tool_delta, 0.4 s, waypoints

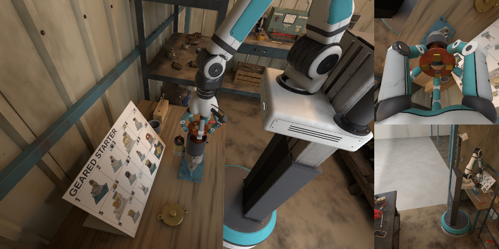R 85 459 463, 0 100 0, -94 0 35, 78, tips 0 -45 146, 44 -14 146, 29 39 146, -28 38 147, -43 -14 146. Camera 1498, 6 70 72, 100 -8 0

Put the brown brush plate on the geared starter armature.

R500498528500500500485t500504499i495502499m496495499r504495499l505502499
